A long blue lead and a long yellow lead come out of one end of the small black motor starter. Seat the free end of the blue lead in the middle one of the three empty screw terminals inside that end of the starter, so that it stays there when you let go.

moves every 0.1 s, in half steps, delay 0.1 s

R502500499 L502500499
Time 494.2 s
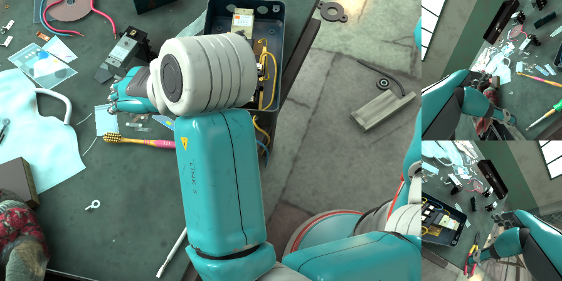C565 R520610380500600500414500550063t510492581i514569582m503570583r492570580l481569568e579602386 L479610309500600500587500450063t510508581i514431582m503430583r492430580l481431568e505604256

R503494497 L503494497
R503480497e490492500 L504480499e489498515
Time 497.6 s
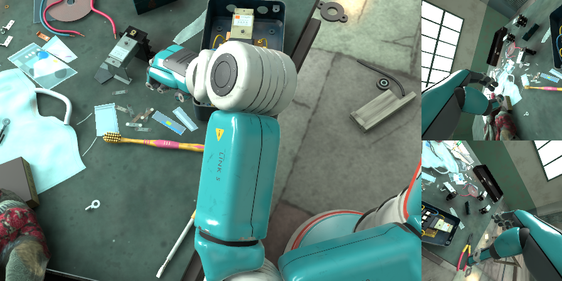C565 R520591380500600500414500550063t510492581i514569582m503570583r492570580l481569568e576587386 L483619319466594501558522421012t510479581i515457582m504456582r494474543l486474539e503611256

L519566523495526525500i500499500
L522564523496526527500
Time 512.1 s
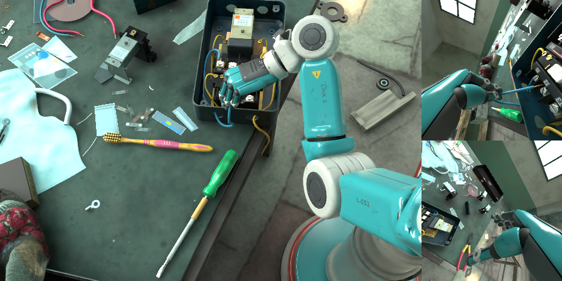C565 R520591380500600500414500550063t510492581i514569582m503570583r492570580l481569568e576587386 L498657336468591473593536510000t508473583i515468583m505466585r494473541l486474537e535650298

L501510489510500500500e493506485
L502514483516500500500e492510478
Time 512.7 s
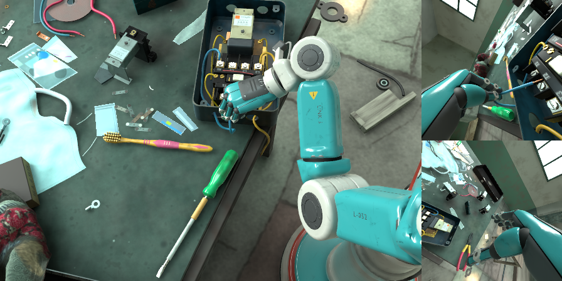C565 R520591380500600500414500550063t510492581i514569582m503570583r492570580l481569568e576587386 L498661333468594486593534515000t508473583i515468583m505467585r494473541l486474537e534653291

hold
hold
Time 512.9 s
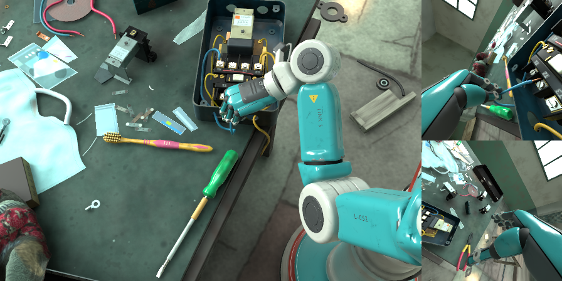C565 R520591380500600500414500550063t510492581i514569582m503570583r492570580l481569568e576587386 L498661333468594487593533515000t508473583i515468583m505467585r494473541l486474537e534654291

hold
Lt502495499i500498501m499502498l500500501
Lt502505500i501491501m500493498r500500501
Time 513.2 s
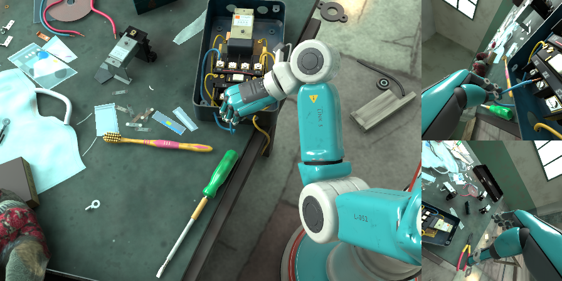C565 R520591380500600500414500550063t510492581i514569582m503570583r492570580l481569568e576587386 L498661333469594487593533515000t508473583i515468583m505466585r494473541l486474537e534654291

Lt502511499i500486500m499488497l500500502
Lt502512498i500487499m499488498r500500501
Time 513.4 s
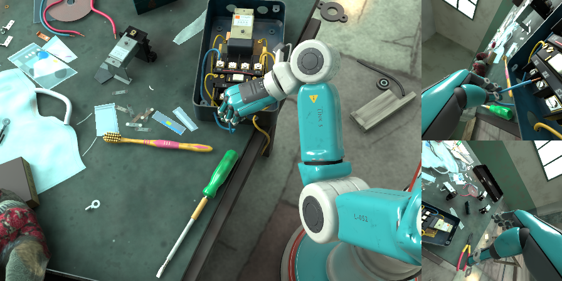C565 R520591380500600500414500550063t510492581i514569582m503570583r492570580l481569568e576587386 L498662333469594487593533515005t509476583i516461584m505461583r494473542l486474538e534654291

Lt501509499r500500501
Li500496499m500497500
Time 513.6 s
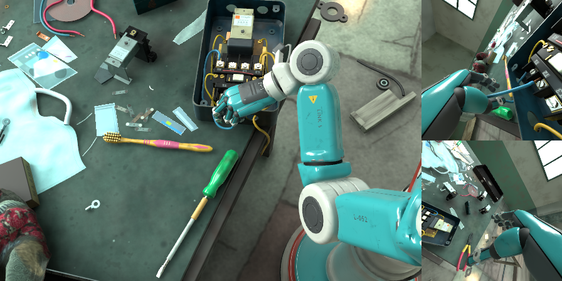C565 R520591380500600500414500550063t510492581i514569582m503570583r492570580l481569568e576587386 L498662333469594486593533515020t510484582i516454583m504454583r494473543l486474539e534654291

Lt500501500
hold
L503500497r500501501
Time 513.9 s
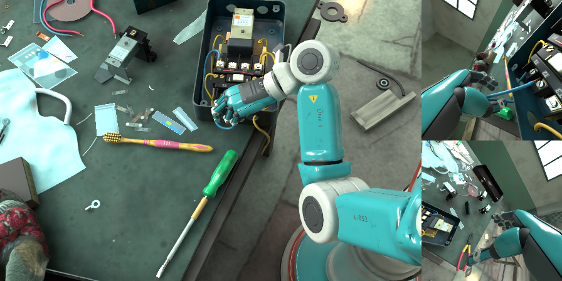C565 R520591380500600500414500550063t510492581i514569582m503570583r492570580l481569568e576587386 L498662333469594486593533515022t510485582i516453582m504453583r494473543l486474539e534654291

L505500496
L507496496
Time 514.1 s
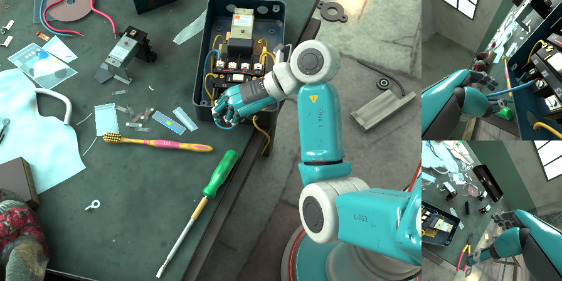C565 R520591380500600500414500550063t510492581i514569582m503570583r492570580l481569568e576587386 L499662333469594486593533515022t510485582i516453582m504453583r494474544l486474539e534654291

L507492496
L507488496
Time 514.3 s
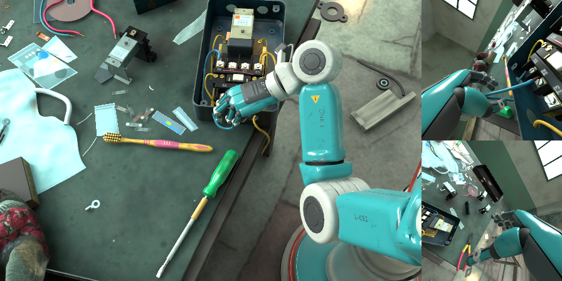C565 R520591380500600500414500550063t510492581i514569582m503570583r492570580l481569568e576587386 L499661333469594486593533515022t510485582i516453582m504453583r494474544l486474539e535654291

L507486496
L507482496e508500509
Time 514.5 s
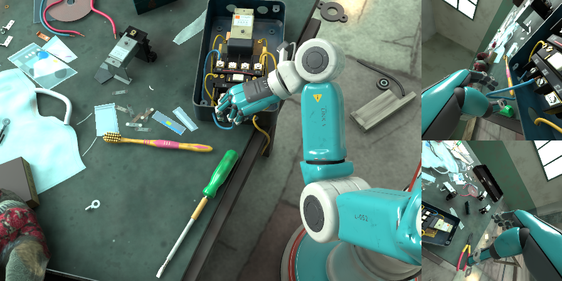C565 R520591380500600500414500550063t510492581i514569582m503570583r492570580l481569568e576587386 L500660333469594486593533515022t510485582i516453582m504453583r494474544l486474539e535654291

L507478496e516502513
L509468495e521500519
